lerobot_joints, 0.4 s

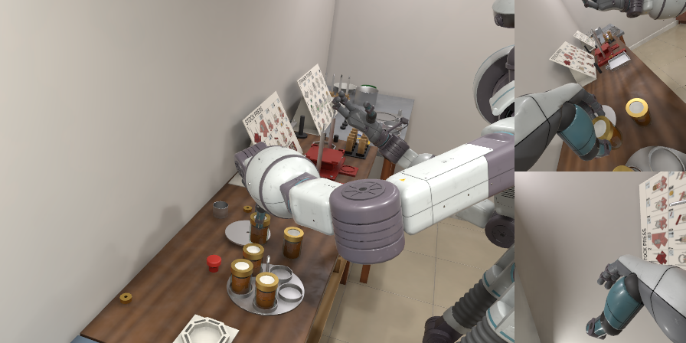R joints 0 5 21 128 129 -34 22, 497 -284 388, 24 66 71, 94 -35 1, 80, tips 21 7 153, 33 108 155, 9 108 155. L joints 91 54 -90 103 99 -48 -38, 652 150 138, 1 0 -100, -21 98 0, 50, tips 22 -23 153, 34 -93 155, 8 -94 155. Torso joints 522. Base. Camera 307 1305 862, 27 -86 -43, -94 -33 7
{"right_j1.pos": 0.1, "right_j2.pos": 5.2, "right_j3.pos": 20.7, "right_j4.pos": 128.3, "right_j5.pos": 128.9, "right_j6.pos": -33.6, "right_j7.pos": 21.9, "right_grip.pos": 68, "right_thumb_x.pos": 21.4, "right_thumb_y.pos": 7.4, "right_thumb_z.pos": 153.5, "right_index_x.pos": 33.5, "right_index_y.pos": 108.2, "right_index_z.pos": 154.8, "right_middle_x.pos": 9.2, "right_middle_y.pos": 108.3, "right_middle_z.pos": 154.6, "left_j1.pos": 90.8, "left_j2.pos": 53.7, "left_j3.pos": -90.1, "left_j4.pos": 102.6, "left_j5.pos": 99.2, "left_j6.pos": -47.6, "left_j7.pos": -37.9, "left_grip.pos": 42, "left_thumb_x.pos": 21.7, "left_thumb_y.pos": -23.3, "left_thumb_z.pos": 153.2, "left_index_x.pos": 34.3, "left_index_y.pos": -93.0, "left_index_z.pos": 154.6, "left_middle_x.pos": 8.4, "left_middle_y.pos": -94.0, "left_middle_z.pos": 154.7, "t1.pos": 522.3, "forward.pos": 0.0, "left.pos": 0.0, "turn_left.pos": 0.0}

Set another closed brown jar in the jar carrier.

{"right_j1.pos": 0.1, "right_j2.pos": 5.2, "right_j3.pos": 20.7, "right_j4.pos": 128.4, "right_j5.pos": 128.9, "right_j6.pos": -33.6, "right_j7.pos": 21.9, "right_grip.pos": 67, "right_thumb_x.pos": 20.9, "right_thumb_y.pos": 7.2, "right_thumb_z.pos": 153.5, "right_index_x.pos": 33.9, "right_index_y.pos": 107.7, "right_index_z.pos": 154.5, "right_middle_x.pos": 9.1, "right_middle_y.pos": 108.8, "right_middle_z.pos": 154.5, "left_j1.pos": 89.0, "left_j2.pos": 68.0, "left_j3.pos": -91.4, "left_j4.pos": 117.1, "left_j5.pos": 98.1, "left_j6.pos": -45.6, "left_j7.pos": -38.3, "left_grip.pos": 30, "left_thumb_x.pos": 23.7, "left_thumb_y.pos": -49.3, "left_thumb_z.pos": 147.2, "left_index_x.pos": 32.8, "left_index_y.pos": -79.9, "left_index_z.pos": 152.4, "left_middle_x.pos": 8.1, "left_middle_y.pos": -80.7, "left_middle_z.pos": 151.4, "t1.pos": 522.2, "forward.pos": 0.0, "left.pos": 0.2, "turn_left.pos": 0.0}
